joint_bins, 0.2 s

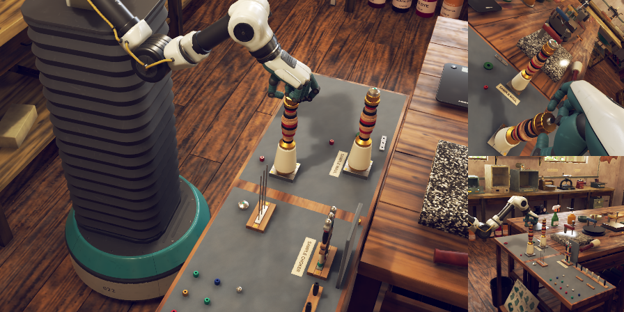R joints 40 6 91 9 -94 -3, 599 -263 1087, 0 0 -100, 100 7 1, 22, tips 16 21 107, 18 73 108, 7 43 70, -10 40 60, -22 40 55. Torso joints 451. Base. Camera 778 -1330 1895, -21 71 -67, 96 29 1

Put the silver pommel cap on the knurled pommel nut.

133 128 130 127 121 130 57 128 128 128 128 128 128 128 128 129 128 128 130 128 127 130 128 128 128 128
